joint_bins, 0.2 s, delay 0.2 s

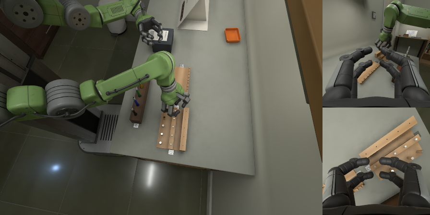R joints -24 8 41 49 128 108 -63, 590 -52 88, 26 -21 -94, -62 -78 0, 19, tips 18 -21 130, 18 14 130, -18 14 130, -18 -14 130. L joints 45 -15 56 34 135 -133 34, 477 251 189, 50 -87 0, -87 -50 0, 18, tips 18 17 147, 18 -17 147, -18 -17 147, -18 17 146. Torso joints 777. Base. Camera 561 -295 716, -7 37 -93, 100 6 -5

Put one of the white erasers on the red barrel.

129 131 123 126 131 122 132 26 128 129 128 128 128 128 128 128 128 128 128 128 128 128 128 128 128 128 128 35 128 128 128 128 128 128 128 128 128 128 128 128 128 128 128 128
